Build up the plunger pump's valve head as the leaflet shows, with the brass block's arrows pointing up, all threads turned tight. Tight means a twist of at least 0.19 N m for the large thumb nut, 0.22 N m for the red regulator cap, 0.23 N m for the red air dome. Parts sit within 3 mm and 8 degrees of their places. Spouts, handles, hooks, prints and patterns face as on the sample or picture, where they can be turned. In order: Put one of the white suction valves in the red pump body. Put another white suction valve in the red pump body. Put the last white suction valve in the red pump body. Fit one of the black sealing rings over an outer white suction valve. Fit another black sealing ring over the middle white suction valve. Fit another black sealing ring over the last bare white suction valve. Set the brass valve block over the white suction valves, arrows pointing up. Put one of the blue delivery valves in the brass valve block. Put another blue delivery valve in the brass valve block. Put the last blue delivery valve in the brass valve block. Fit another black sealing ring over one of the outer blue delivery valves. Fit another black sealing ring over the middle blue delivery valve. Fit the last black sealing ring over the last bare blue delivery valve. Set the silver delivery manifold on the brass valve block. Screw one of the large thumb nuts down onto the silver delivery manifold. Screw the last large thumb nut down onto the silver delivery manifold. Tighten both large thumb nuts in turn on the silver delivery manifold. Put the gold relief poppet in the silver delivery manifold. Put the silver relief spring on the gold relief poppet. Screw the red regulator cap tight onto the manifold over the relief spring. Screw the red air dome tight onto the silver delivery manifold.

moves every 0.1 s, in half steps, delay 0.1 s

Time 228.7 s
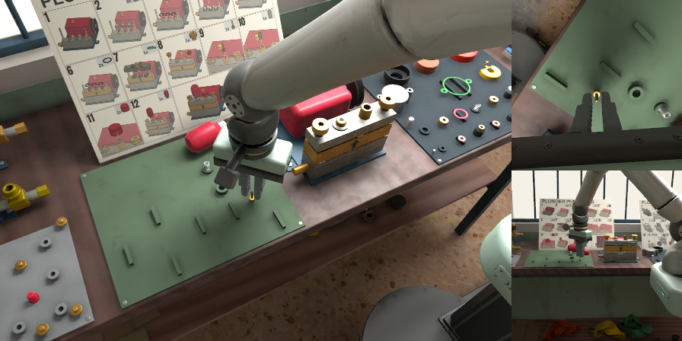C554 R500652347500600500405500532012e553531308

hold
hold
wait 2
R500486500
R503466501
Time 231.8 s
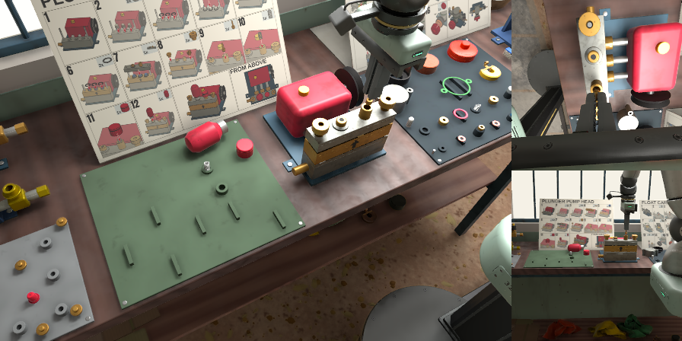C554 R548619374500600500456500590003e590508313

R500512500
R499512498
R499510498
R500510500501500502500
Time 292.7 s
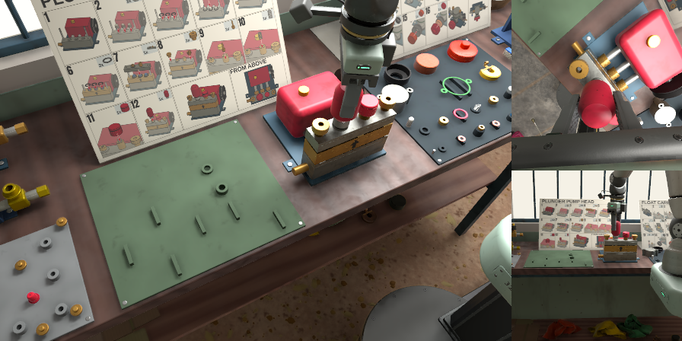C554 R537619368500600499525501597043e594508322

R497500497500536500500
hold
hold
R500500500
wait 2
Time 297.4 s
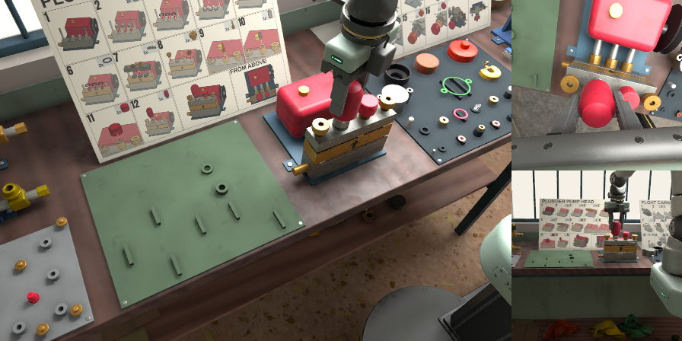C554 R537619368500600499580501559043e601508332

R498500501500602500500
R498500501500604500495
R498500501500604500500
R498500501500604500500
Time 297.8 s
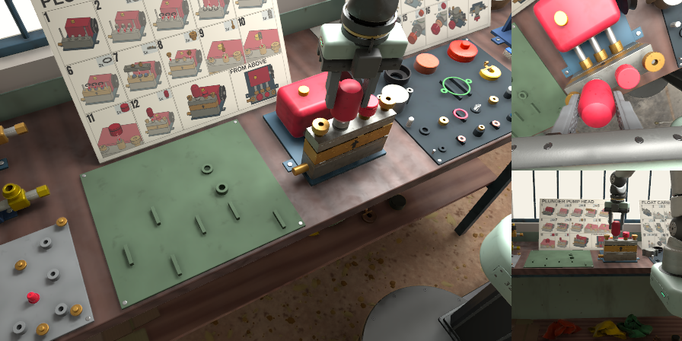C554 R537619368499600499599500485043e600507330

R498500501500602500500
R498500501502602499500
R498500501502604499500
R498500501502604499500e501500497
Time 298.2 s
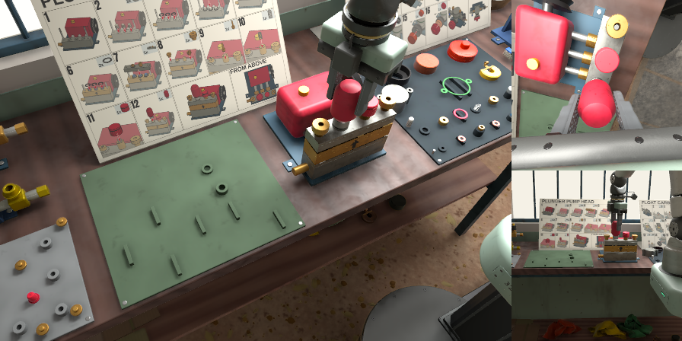C554 R537619368499600499558500419043e599507328

R498500501502604499500
R500500500502602499500
R500500500502602499500
R500500500502604499500
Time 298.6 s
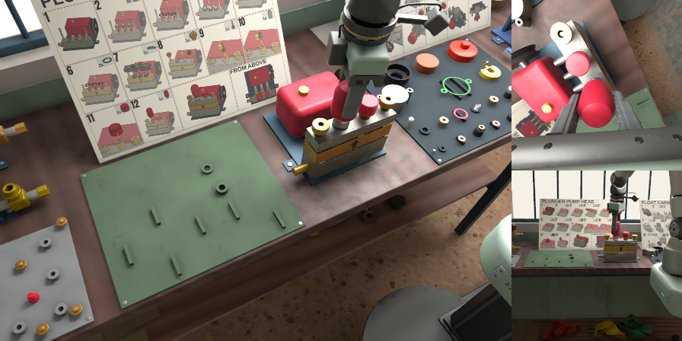C554 R537619368499600500482500402043e599507327

R500500500502604499500
R500500500501602497500
R500500500501602497500
R500500500501604497500
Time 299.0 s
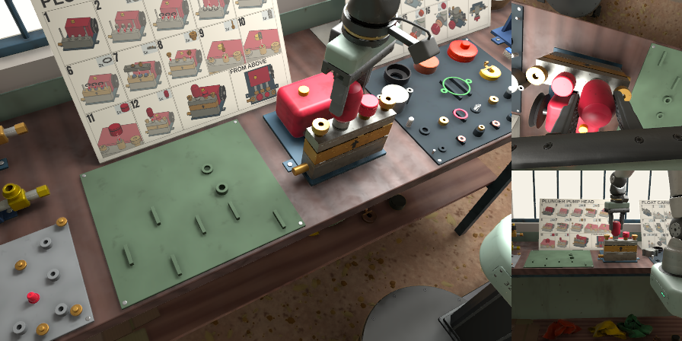C554 R537619368499600500417500444043e597507326

R500500500501604497500
R500500500501604497500
R500500500501604497500
R500500500501602497500
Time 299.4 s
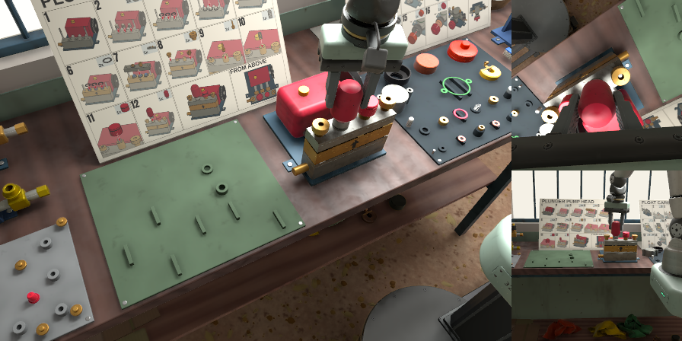C554 R537619368500600500402500521043e596507324

R500500500499602498500
R500500500499604498500e494500501
R500500500499604498500
R500500500499604498500
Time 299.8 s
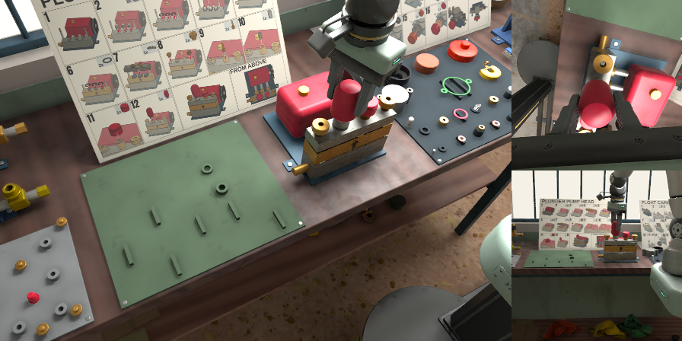C554 R537619368500600500438500579043e595507323

R500500500499604498500
R500500500499600498500
R500500500499584498500
R500500500499562498500
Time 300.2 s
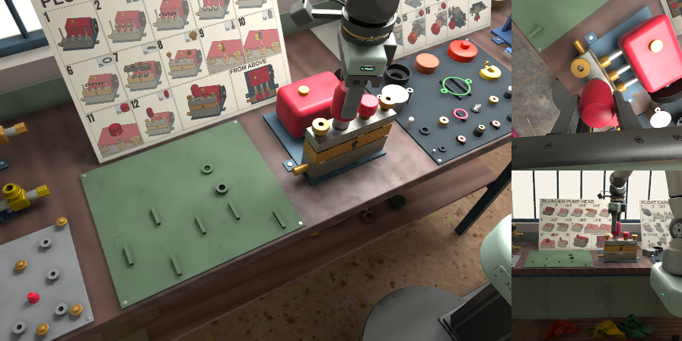C554 R537619368500600500520500598043e594508322

R500500500500534500500
hold
hold
R500500500500470500510
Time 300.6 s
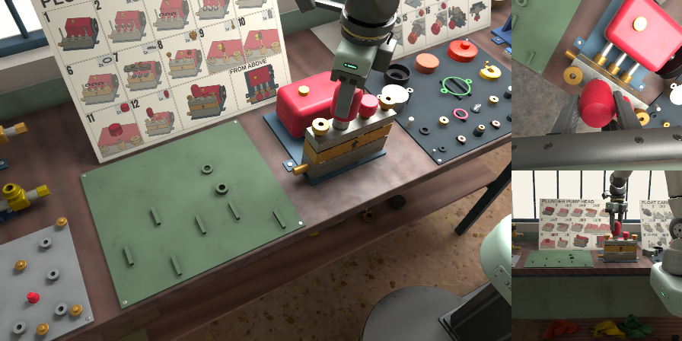C554 R537619368500600499541500591043e593508321

R500500500500440500509
R500500500499418498500
R500500500499404498500
R500500500500398500500
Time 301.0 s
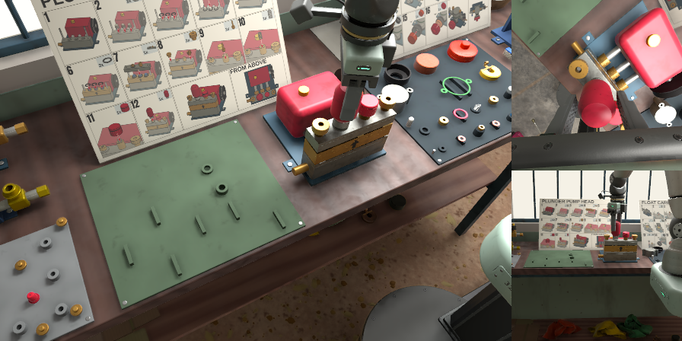C554 R537619368501600499492501600052e594508323

R500500500500396500500
R500500500500396500500e510500511
R500500500498396501500
R501498502498396501500
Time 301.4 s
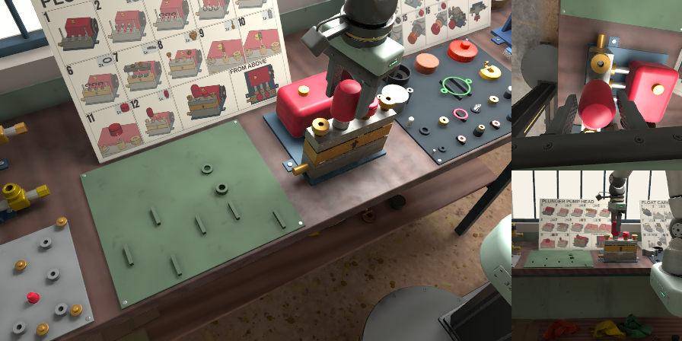C554 R537619368501600500430501571052e595508324

R500500500500398500500
R500500500500398500500
R500500500500396500500
R498500501500396500500
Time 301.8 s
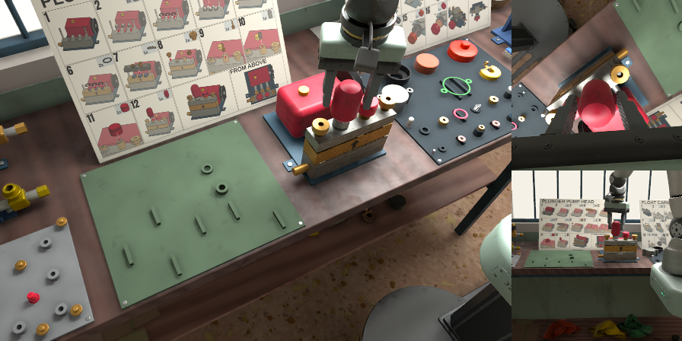C554 R537619368500600501401501490052e597507325

R500500500500398500500
R500500500500398500500
R500500500500396500500
R500502500500396500500
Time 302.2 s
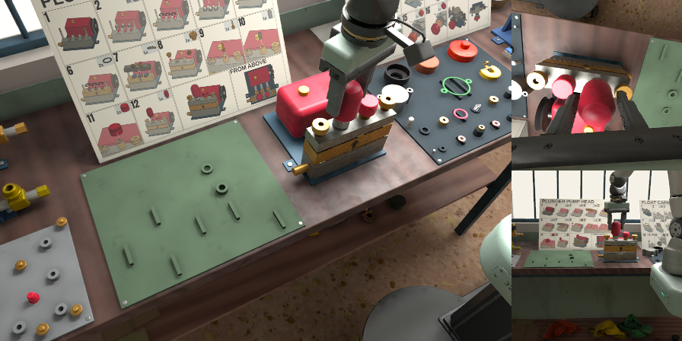C554 R537619368500600501438500422052e598507326

R500500500500396500500
R500500500500398500500
R500500500500398500500e510500511
R500500500500396500500
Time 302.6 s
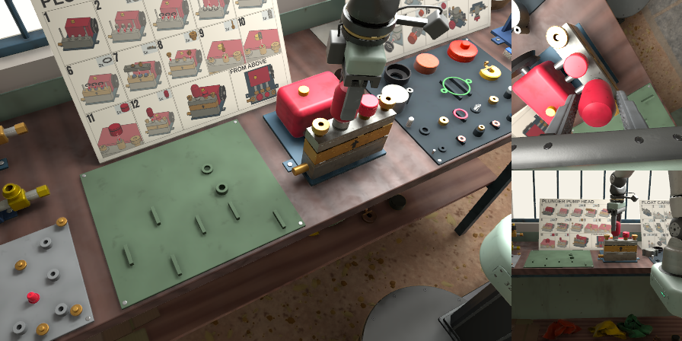C554 R537619368499600500513500401052e599507328

R500500500500396500500
R499500498500396500500
R500500500500396500500
R500500500501398502500
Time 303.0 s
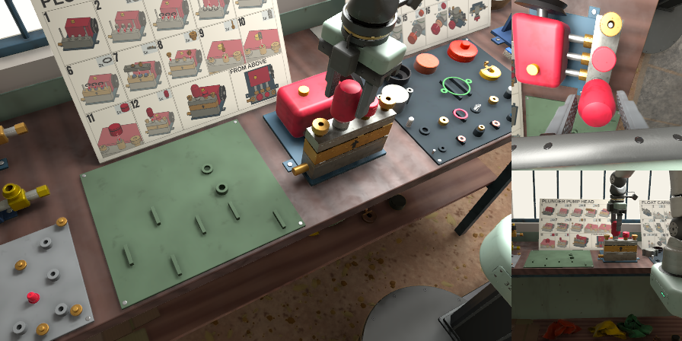C554 R537619368499600500574500433052e600507329

R500500500501398502500
R500500500500396500500
R500500500500396500500
R500500500500398500500e507502515
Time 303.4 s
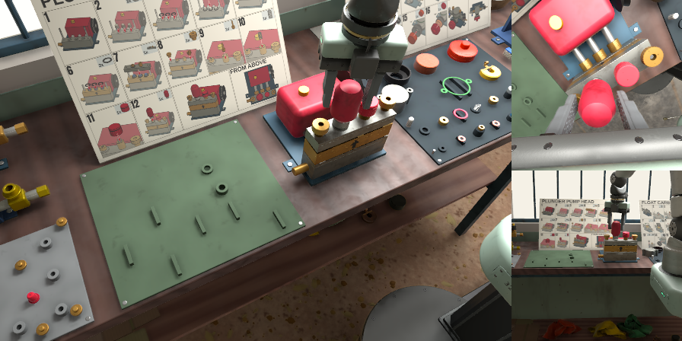C554 R537619368499600499599501516052e601508331

R502500499500400500500
R501500502500416500500
R500500500500438500500
R500500500500468500500
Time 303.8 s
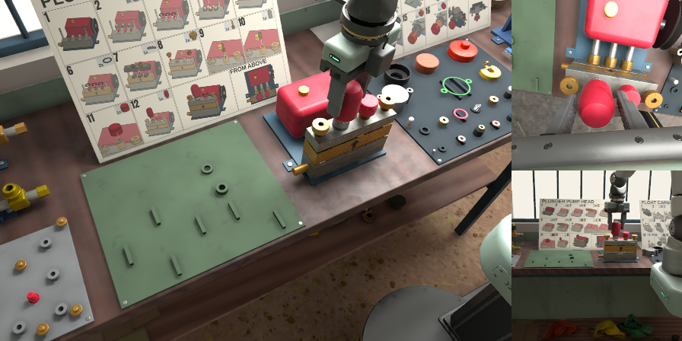C554 R537619368500600499566501575052e602508334

R500500500500490500500
hold
hold
R500500500500530500488
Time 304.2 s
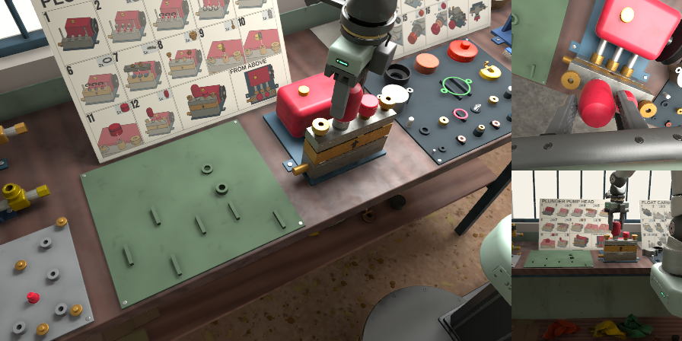C554 R537619368500600499559501581052e602508334

R500500500500564500500
R499500498500586500500
R500500500500600500500
R498500501500606500500
